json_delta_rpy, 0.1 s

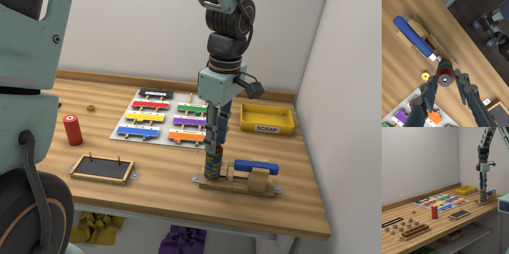R 452 -168 141, 0 0 -100, -90 44 0, 37. Base. Camera -67 -170 541, 81 10 -58, 15 -99 4

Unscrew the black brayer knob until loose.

{"arm": {"rotation": {"roll": 0.0, "pitch": 0.2, "yaw": -11.8}}}
